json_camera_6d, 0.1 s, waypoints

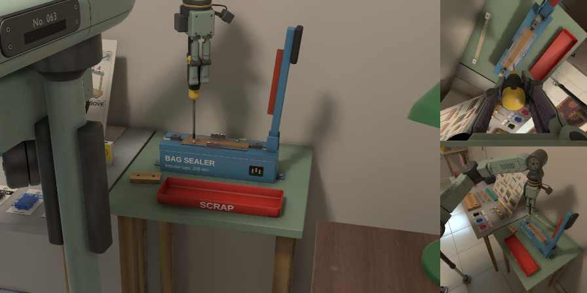R -55 -166 1313, -4 91 42, 39 40 -83, 30. Base. Camera 642, 3 -91 -41
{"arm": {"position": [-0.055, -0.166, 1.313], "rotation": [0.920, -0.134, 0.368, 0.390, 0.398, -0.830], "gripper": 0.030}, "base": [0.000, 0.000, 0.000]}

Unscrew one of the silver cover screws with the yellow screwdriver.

{"arm": {"position": [-0.055, -0.165, 1.310], "rotation": [0.862, 0.236, -0.448, -0.506, 0.355, -0.786], "gripper": 0.000}, "base": [0.001, 0.000, -0.001]}
